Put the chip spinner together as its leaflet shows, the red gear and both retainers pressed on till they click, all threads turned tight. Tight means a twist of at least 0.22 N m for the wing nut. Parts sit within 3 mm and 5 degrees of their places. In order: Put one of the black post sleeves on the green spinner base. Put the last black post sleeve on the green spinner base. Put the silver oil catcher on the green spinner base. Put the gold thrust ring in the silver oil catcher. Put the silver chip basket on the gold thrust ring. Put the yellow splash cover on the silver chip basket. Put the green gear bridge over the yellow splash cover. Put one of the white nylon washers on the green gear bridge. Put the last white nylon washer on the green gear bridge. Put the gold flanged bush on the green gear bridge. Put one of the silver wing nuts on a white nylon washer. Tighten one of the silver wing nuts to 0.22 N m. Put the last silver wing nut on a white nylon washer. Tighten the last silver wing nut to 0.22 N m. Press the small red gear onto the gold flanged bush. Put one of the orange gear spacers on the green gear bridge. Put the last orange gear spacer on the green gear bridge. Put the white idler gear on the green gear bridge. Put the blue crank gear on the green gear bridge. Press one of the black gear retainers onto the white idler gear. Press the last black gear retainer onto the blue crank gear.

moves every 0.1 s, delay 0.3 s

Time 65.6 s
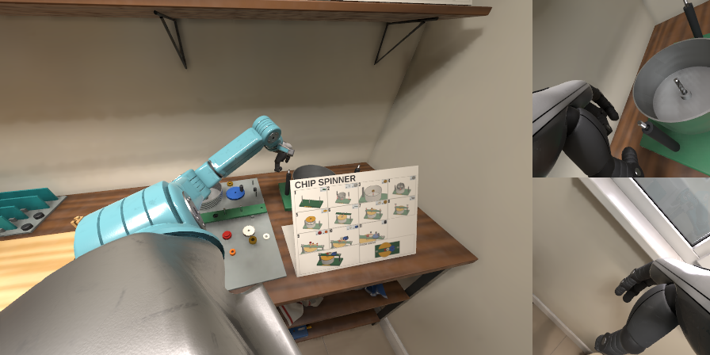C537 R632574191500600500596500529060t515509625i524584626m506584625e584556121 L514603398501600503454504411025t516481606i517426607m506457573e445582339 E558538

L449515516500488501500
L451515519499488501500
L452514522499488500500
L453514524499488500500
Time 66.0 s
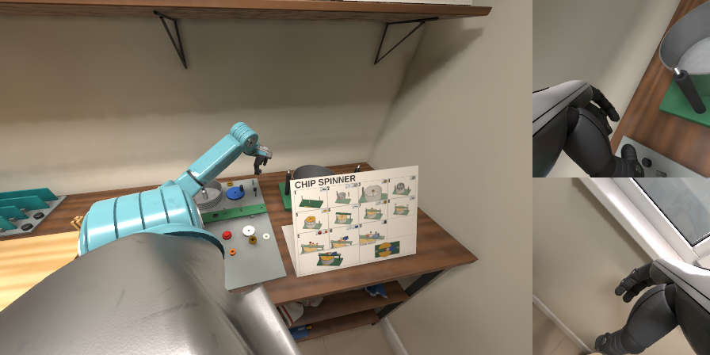C537 R632574191500600500596500529060t515509625i524584626m506584625e584556121 L493609403501600502469502405025t516481606i517426608m506457574e436586331 E558538

L454517523500488501500
L456520522500488501500
L461523518500489500500
L467525514500491500500
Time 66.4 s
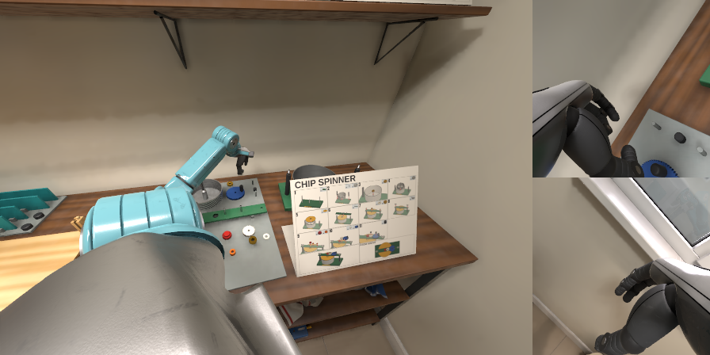C537 R632574191500600500596500529060t515509625i524584626m506584625e584556121 L473615412501600500486500401025t516481606i517425608m506457574e434587328 E558538

L475524509500494501500
L483521506
L491513503
hold
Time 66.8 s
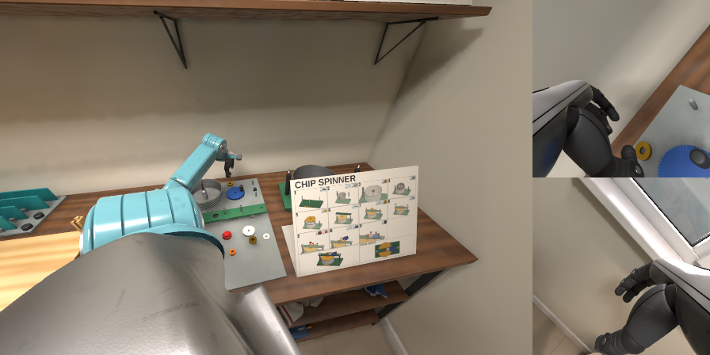C537 R632574191500600500596500529060t515509625i524584626m506584625e584555121 L459625418501600500499500400025t516481606i517425608m506457574e433588327 E558538

L499501499
hold
L500500500
L501505501
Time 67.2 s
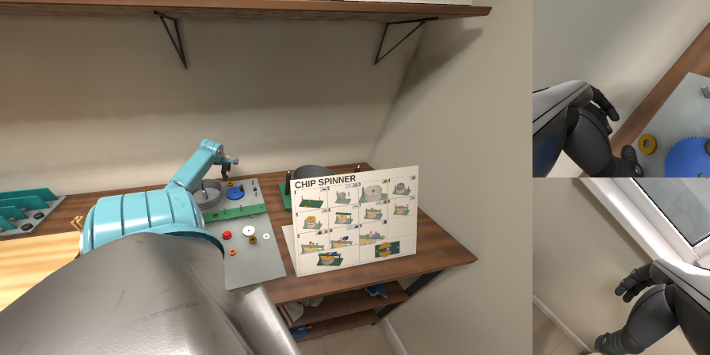C537 R632574191500600500596500529060t515509625i524584626m506584625e584555121 L456628419500600500500500400025t516481606i517425608m506457574e433589326 E558538

L501520500500499500500
L501530499
L500528500
L500521500
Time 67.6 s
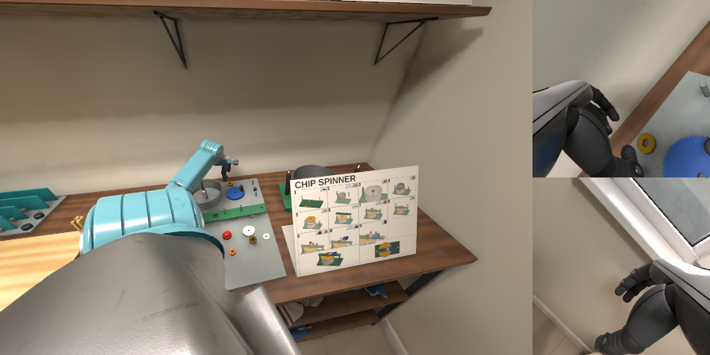C537 R632574191500600500596500529060t515509625i524584626m506584625e584555121 L457632419500600500500500400025t516481606i517425608m506457574e434590326 E558538

L500515500
L500511500
L500507500
L500505500
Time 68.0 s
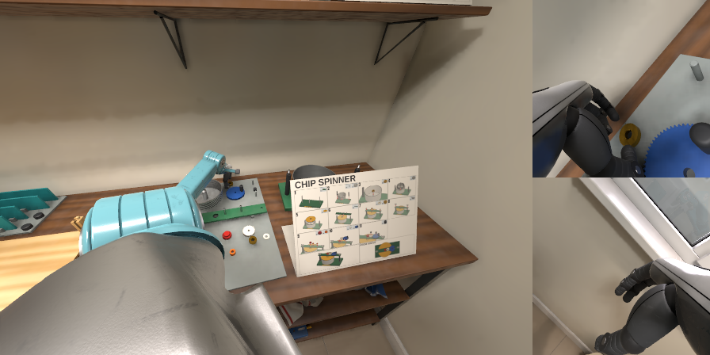C537 R632574191500600500596500529060t515509625i524584626m506584625e584555121 L457641419500600500500500400025t516481606i517425608m506457574e436593325 E558538

hold
hold
Lt501499500i500501500
Lt501495500i500505500
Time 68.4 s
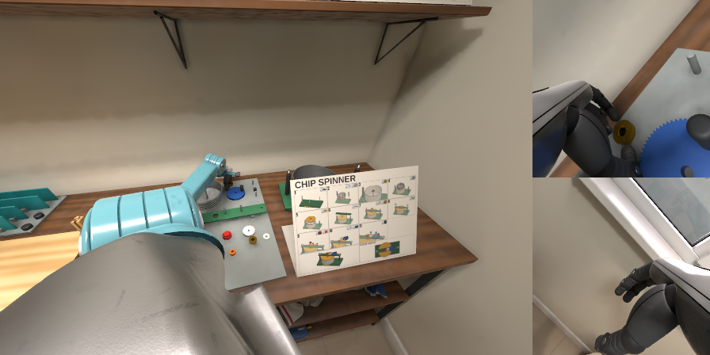C537 R632574191500600500596500529060t515509625i524584626m506584625e584555121 L457643419500600500500500400025t516481606i517425607m506457574e437593325 E558538

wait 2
Li500504501
Li500504501
Lt500498500i500504501
Lt500497500i500505500
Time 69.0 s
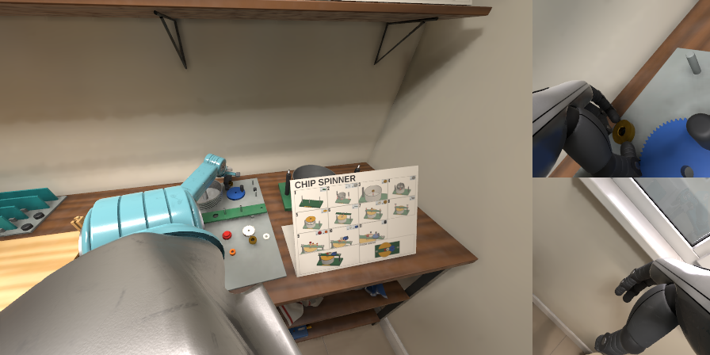C537 R632574191500600500596500529060t515509625i524584626m506584625e584555121 L457643419500600500500500400019t517476606i517430607m506457574e437593325 E558538

Lt501496500i501505500
Lt500501500i500501500
Lt500499499i500502499m500500498
Lt500498498i500503498m500500497
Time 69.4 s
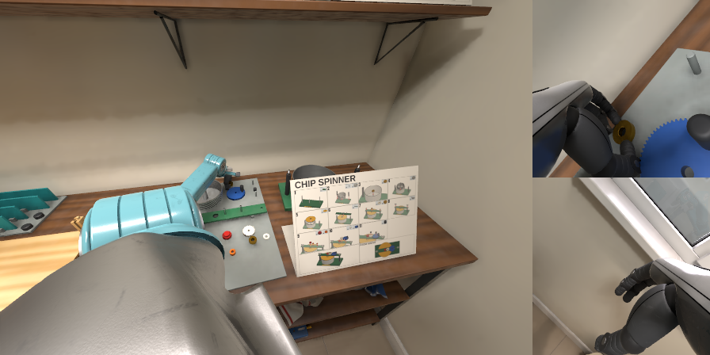C537 R632574191500600500596500529060t515509625i524584626m506584625e584555121 L457643419500600500500500400015t517475607i517434608m506457574e437593325 E558538

Lt500496499m500500497
Lm500500497
Li501504499m500500497
Lm500500497
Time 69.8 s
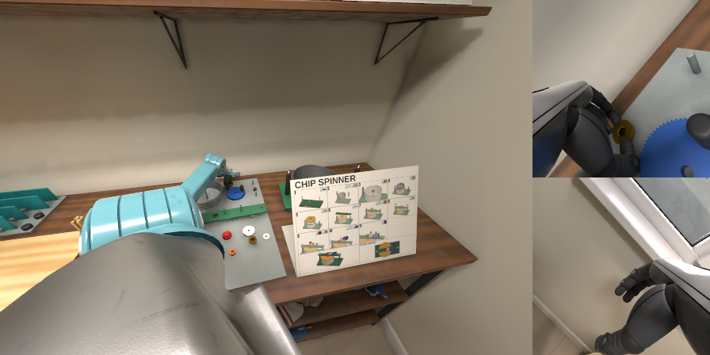C537 R632574191500600500596500529060t515509625i524584626m506584625e584555121 L457643419500600500500500400014t517474606i518435607m506457572e437593325 E558538

Lm500500497
hold
L500500500i500504499m500500497
L500499500
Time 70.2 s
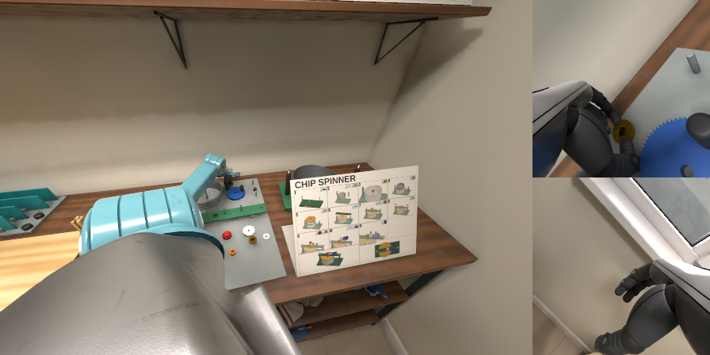C537 R632574191500600500596500529060t515509625i524584626m506584625e584555121 L457643419500600500500500400013t517473606i518434607m506456568e437593325 E558538

L500494500500501500500
L501484500500502500500m500499499
L504472500500505500500
L510462499500508500500
L519458497500511500500
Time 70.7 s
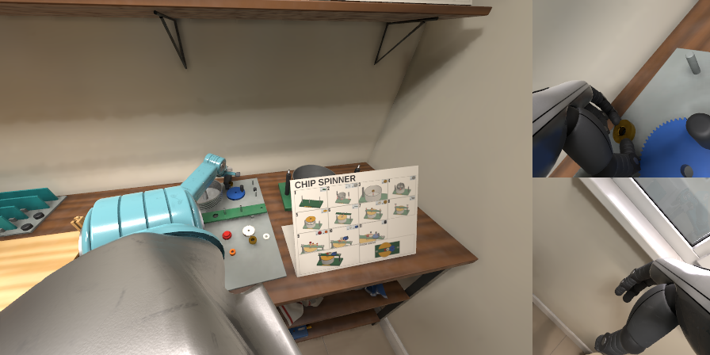C537 R632574191500600500596500529060t515509625i524584626m506584625e584555121 L457642419500600500500500400013t517473607i517434608m506456565e436593325 E558538

L530461495500513500500e495486509
L540466494500513500500
L546474492500513500500
L550479492499513499500
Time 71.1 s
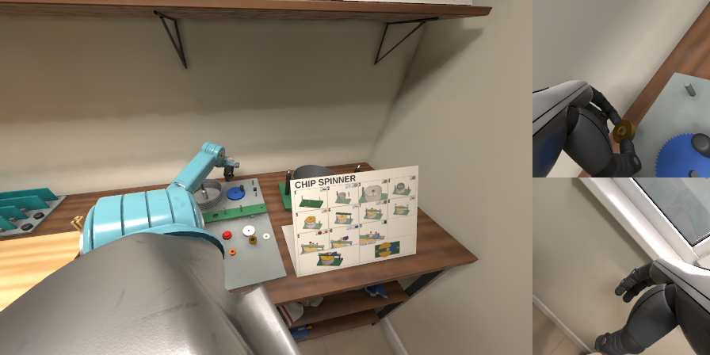C537 R632574191500600500596500529060t515509625i524584626m506584625e584555121 L462626418500600500487500401013t517473607i517434608m506456565e433588328 E558538

L551481492499513499500
L551481492500513500500
L551482491500513500500
L551482491500514499500
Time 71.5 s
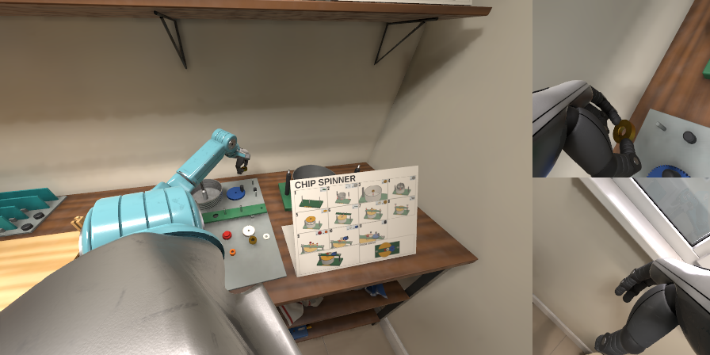C537 R632574191500600500596500529060t515509625i524584626m506584625e584555121 L482616415500600500469500405013t517473607i517434608m506456565e437584333 E558538

L551482491500514499500
L551482491500513499500
L551482492500513499500
L552482492500513499500
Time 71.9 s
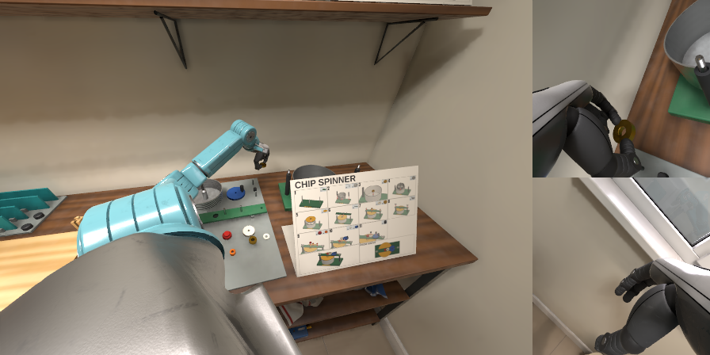C537 R632574191500600500596500529060t515509625i524584626m506584625e584555121 L503608411500600500451500413013t517473607i517434608m506456565e445579340 E558538

L552482492500513499500
L551484491500513500500
L552490491500513500500
L550502492500513499500
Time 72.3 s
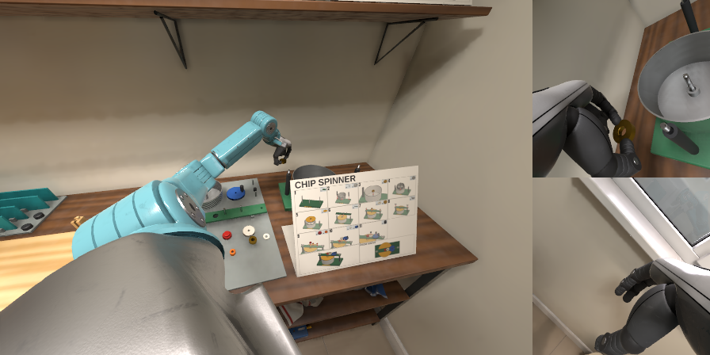C537 R632574191500600500596500529060t515509625i524584626m506584625e584555121 L525601408500600500435500424013t517473607i517434608m506456565e459576346 E558538

L544520493500513499500
L534535494500513499500
L522541496500512499500
L512539498501509500500
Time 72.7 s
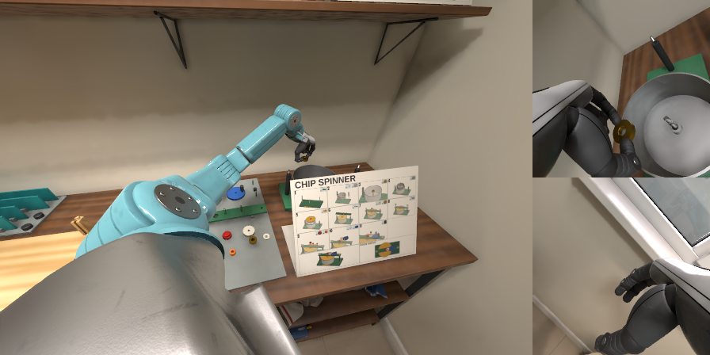C537 R632574191500600500596500529060t515509625i524584626m506584625e584555121 L546599404500600500422500437013t517473607i517434608m506456565e475576347 E558538

L507532499501505500500
L505522499
L502511499
L500503500
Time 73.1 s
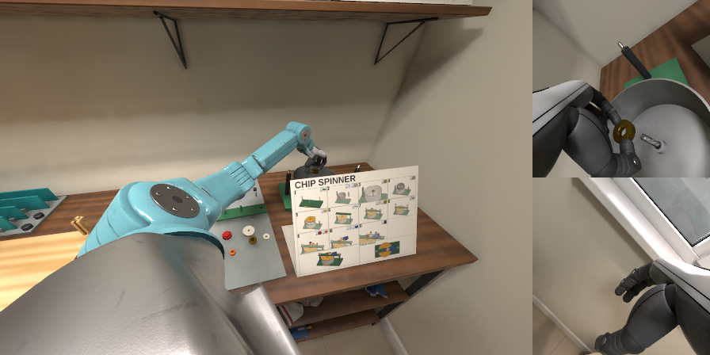C537 R632574191500600500596500529060t515509625i524584626m506584625e584555121 L554615403500600500414500450013t517473607i517434608m506456565e481580345 E558538

hold
hold
L500502500
L500505500499499500500
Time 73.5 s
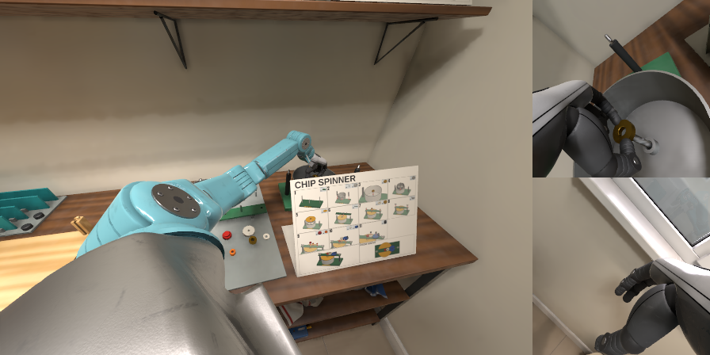C537 R632574191500600500596500529060t515509625i524584626m506584625e584555121 L555619402500600500413500450013t517473607i517434608m506456565e481581344 E558538

L500508500
L500508500
L500508500
L500506500
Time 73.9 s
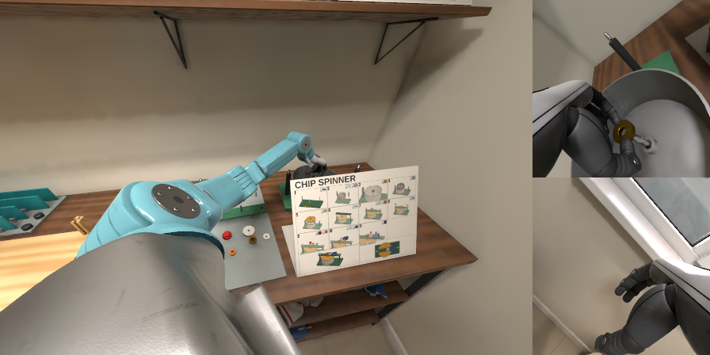C537 R632574191500600500596500529060t515509625i524584626m506584625e584555121 L555621403500600499414500450013t517473607i517434608m506456565e482581344 E558538

L500505500
L500505500
hold
hold
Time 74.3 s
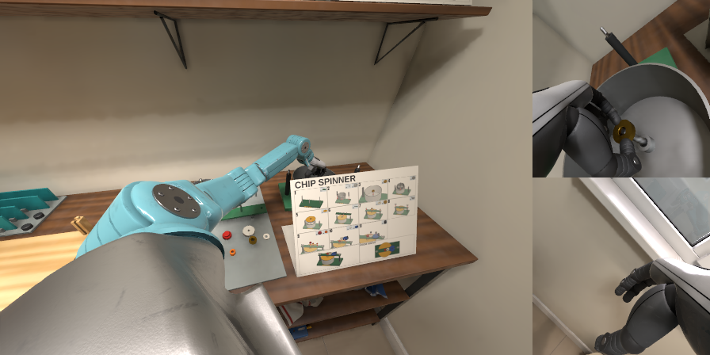C537 R632574191500600500596500529060t515509625i524584626m506584625e584555121 L555624403500600499414500450013t517473607i517434608m506456565e482582343 E558538

hold
L500506500
L500512500
L500517500
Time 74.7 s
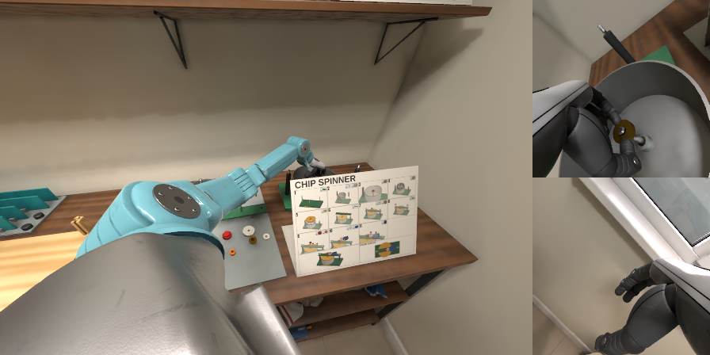C537 R632574191500600500596500529060t515509625i524584626m506584625e584555121 L555625403500600499414500450013t517473607i517434608m506456565e482582343 E558538

L500518500
L500516500
L500512500
L500508500
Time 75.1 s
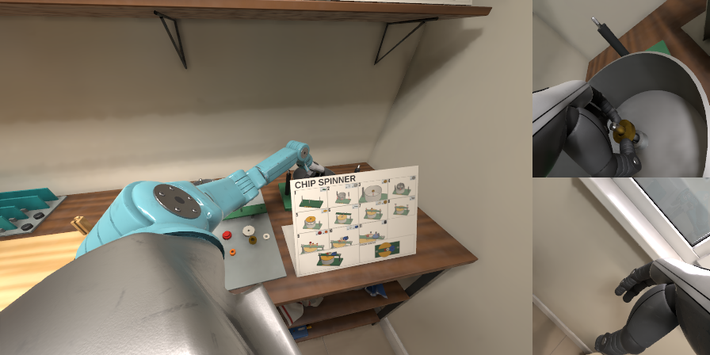C537 R632574191500600500596500529060t515509625i524584626m506584625e584555121 L555631403500600499414500450013t517473607i517434608m506456565e483584342 E558538

L500506500i501503499
Lt500499500i500501500
Lt500501500i500499500
Lt500502500
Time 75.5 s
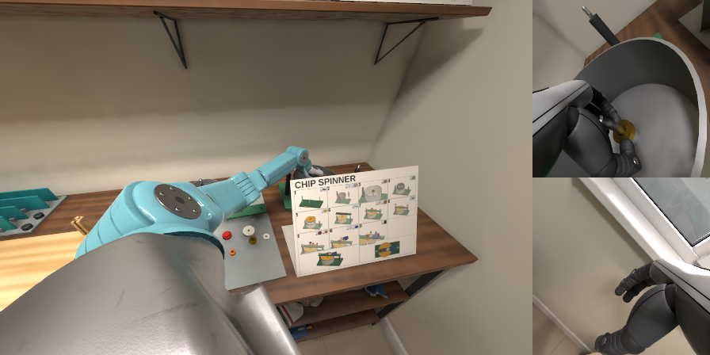C537 R632574191500600500596500529060t515509625i524584626m506584625e584555121 L555635403500600499414500450013t517473607i517434608m506456565e484585341 E558538

Lt500503500i500498500
Lt500503500i500497500
hold
Lm500501503
Lm500501505
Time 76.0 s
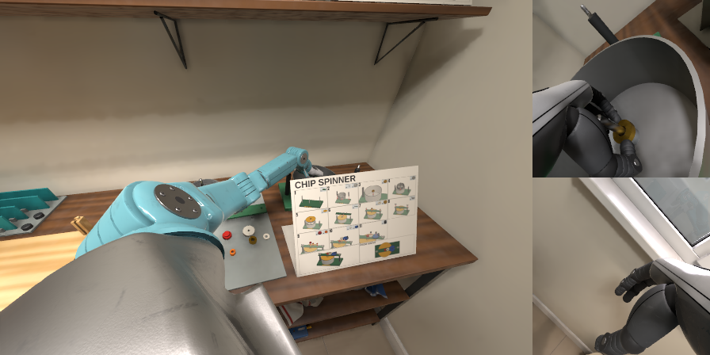C537 R632574191500600500596500529060t515509625i524584626m506584625e584555121 L555635403500600499414500450017t517475607i517432608m506456565e484585341 E558538

Lm500501507
Lm500500506
Lm500500504
hold
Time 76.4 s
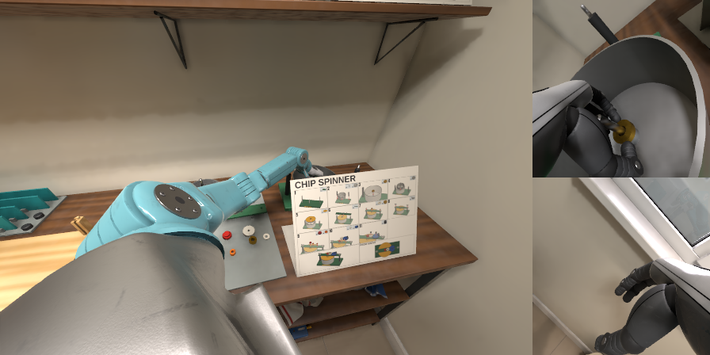C537 R632574191500600500596500529060t515509625i524584626m506584625e584555121 L555635403500600499414500450019t517477607i517430608m506457568e484585341 E558538

Lm500500501
L500494500m500500501
L500483500
L500474500
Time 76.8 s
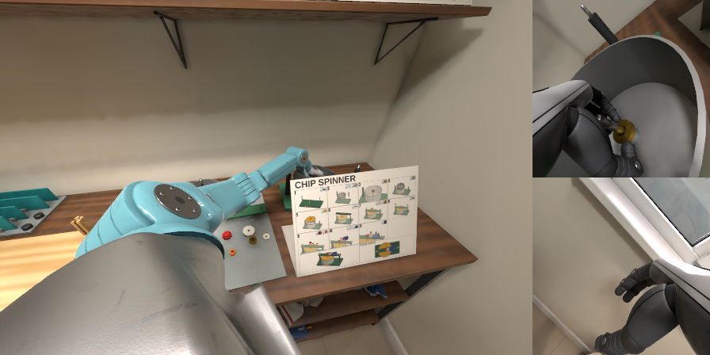C537 R632574191500600500596500529060t515509625i524584626m506584625e584555121 L555635403500600499414500450019t517477607i517430608m506457573e484585341 E558538

L499471500
L500471500
L500471500
L500471500
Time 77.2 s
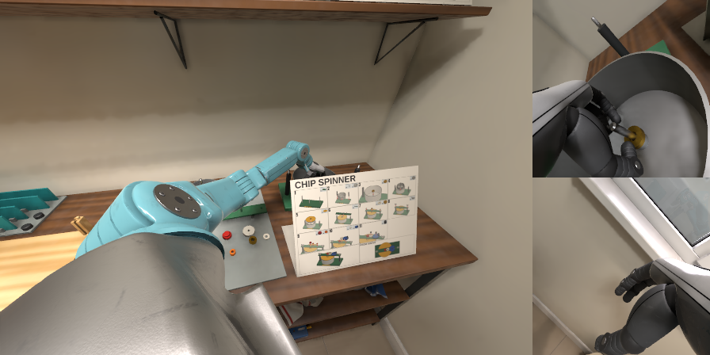C537 R632574191500600500596500529060t515509625i524584626m506584625e584555121 L555626403500600500414500450019t517477607i517430608m506457574e482583343 E558538

L500471500
L500478500
L500489500
hold
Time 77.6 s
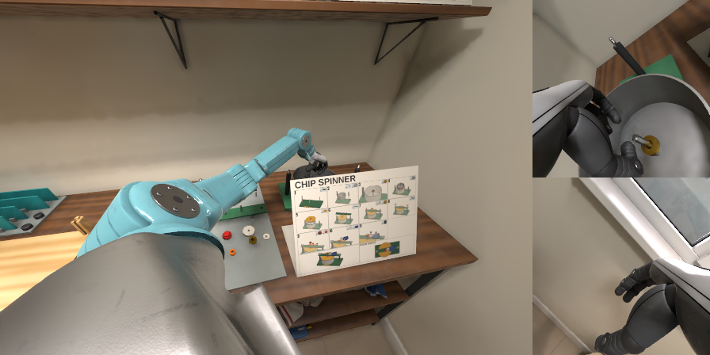C537 R632574191500600500596500529060t515509625i524584626m506584625e584555121 L555614403500600500414500450019t517477607i517430608m506457574e482579345 E558538

hold
hold
Lt500500501i499498502m500500501
Lt500505508i499491510m499499512
Lt502518516i501478516m499489532
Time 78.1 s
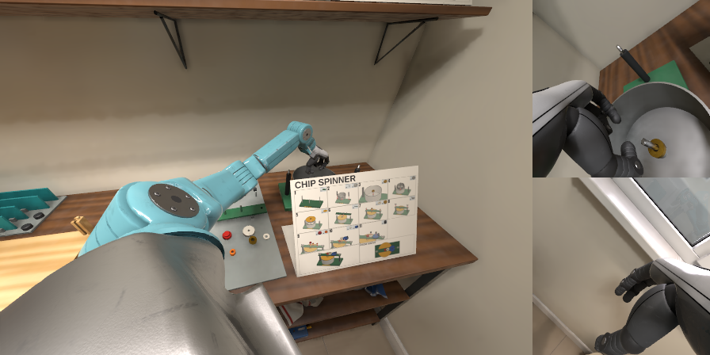C537 R632574191500600500596500529060t515509625i524584626m506584625e584555121 L555611403500600499414500450019t517477607i517430608m506457574e482578346 E558538

Lt499527516i503470514m499460547
Lt500529509i507474506m501440539
Lt498520501i505487500m501455521
Lt498509498i504496499m501473502
Lt498504499m501488499
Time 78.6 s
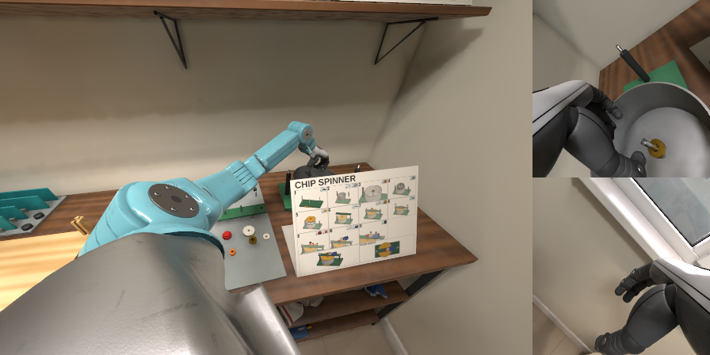C537 R632574191500600500596500529060t515509625i524584626m506584625e584555121 L555611403500600499414500450064t518498624i518402626m505437616e482578346 E558538

hold
L500499500t499495501i501502501m500502500
L499490500500498500500t500487501i501508501m500511500
L497477500500495500500t500484501i500512501m500512500
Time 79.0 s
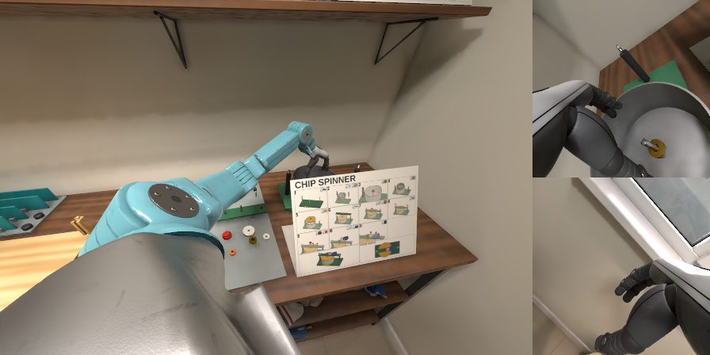C537 R632574191500600500596500529060t515509625i524584626m506584625e584555121 L555611403500600499414500450096t516512623i523394624m506396625e482578345 E558538

L490467499500492500500t500487500i500512500m500512500
L480463498500490500500t500488500i500511500m500512500
L466470498500488500500t500487500i500511500m500512500
L455482497500487500500t500488500i500512500m500512500
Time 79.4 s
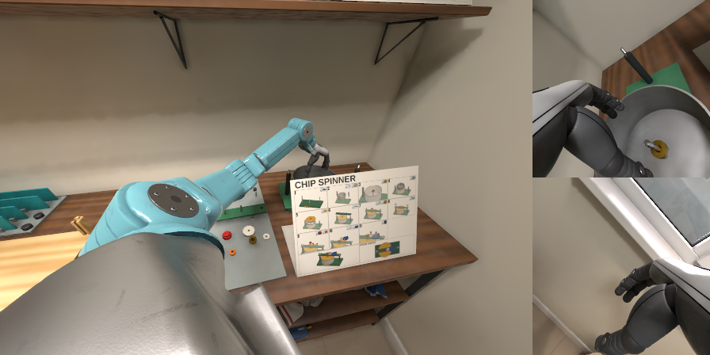C537 R632574191500600500596500529060t515509625i524584626m506584625e584555121 L554605402500600500416500446079t515499624i524404626m506405625e480576347 E558538

L448495496499487500500t500495500i500511500m500507500
L445502496499487500500t500497500i500505500m500505500
L445505496499488501500t500498500i500505500m500504500
L445506496500488501500t500499500i500501500m500502500
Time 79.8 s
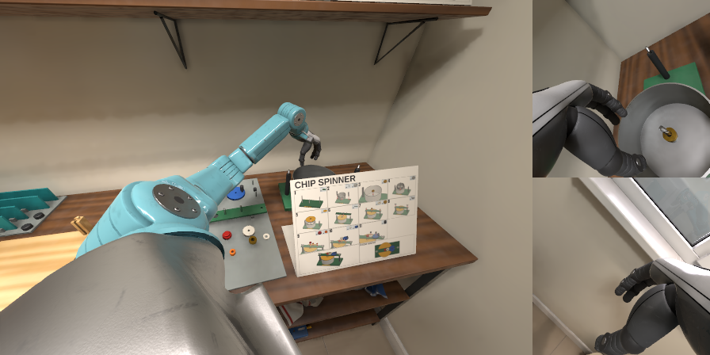C537 R632574191500600500596500529060t515509625i524584626m506584625e584556121 L539594401501600500427501432051t515485624i524418626m506420625e464576347 E558538

L446506496500487500500t500501500i500501500m500501500
L445506497499487500500t500499500i500501500m500501500
L445507497499487501500t500495499i500503499m500503499
L444507497499487501500t499500500i500501500m500501500
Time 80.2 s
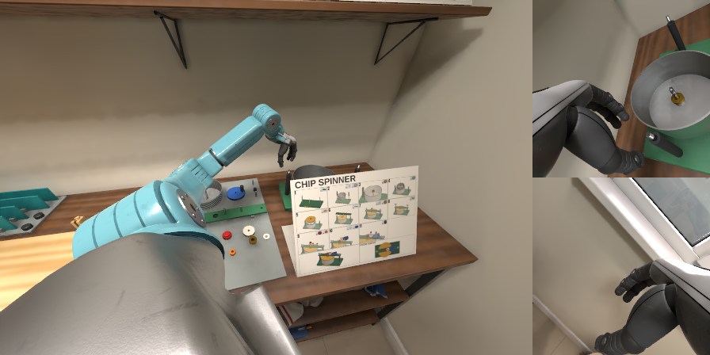C537 R632574191500600500596500529060t515509625i524584626m506584625e584556121 L516596400501600500440501420045t515483624i524423626m506424625e444577342 E558538

L444507496500487501500t500499500
L444507496500487501500
L444508496499487501500m500499500
L444508497499487501500
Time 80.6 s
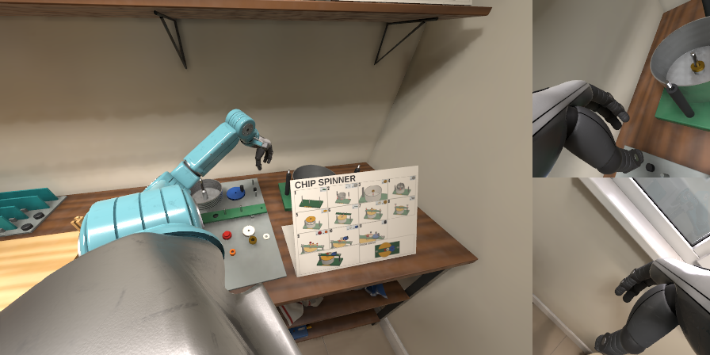C537 R632574191500600500596500529060t515509625i524584626m506584625e584556121 L494598398501600500456501410042t515481624i524425625m506426625e434584331 E558538

L444507497499487501500
L444507496500487501500
L444508496500487501500
L445509496500487501500
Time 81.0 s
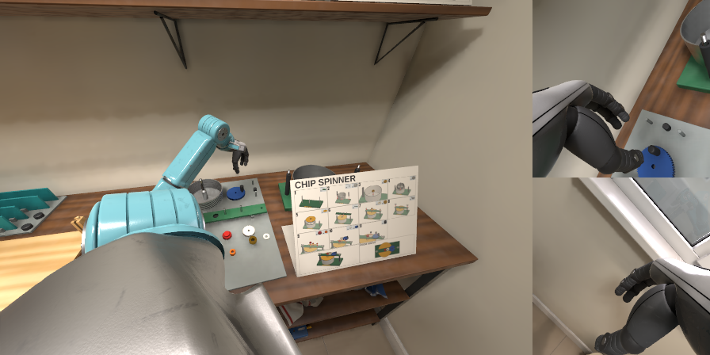C537 R632574191500600500596500529060t515509625i524584626m506584625e584556121 L471601397501600500474501404043t515482624i524424626m506425625e428590321 E558538

L450510497500488500500
L456511497500489500500
L465512498499493501500
L474512498
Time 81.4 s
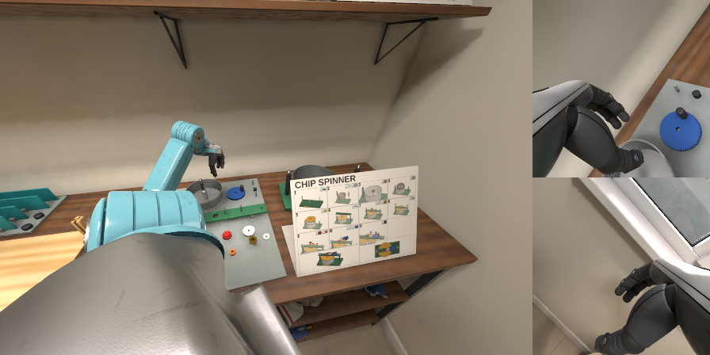C537 R632574191500600500596500529060t515509625i524584626m506584625e584556121 L448604395501600501492501400043t515482624i524424626m506425625e424593312 E558538

L485508499
hold
hold
L500500500
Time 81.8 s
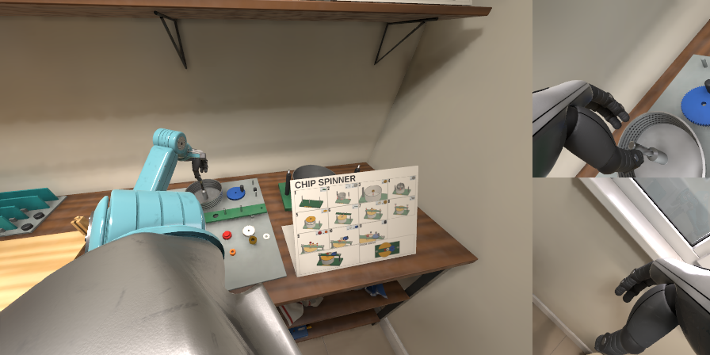C537 R632574191500600500596500529060t515509625i524584626m506584625e584556121 L435609394500600500500500400043t515482624i524424626m506425625e423594308 E558538

hold
L500506500
L501521500
L501533500
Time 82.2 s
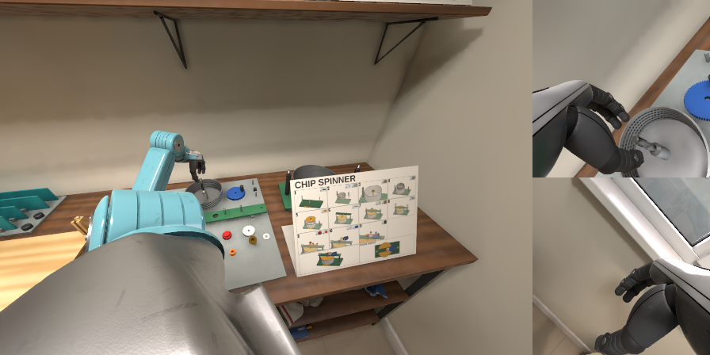C537 R632574191500600500596500529060t515509625i524584626m506584625e584555121 L434609394500600500500500400043t515482624i524424626m506425625e422594307 E558538

L501534500
L500529500
L500523500
L500519500
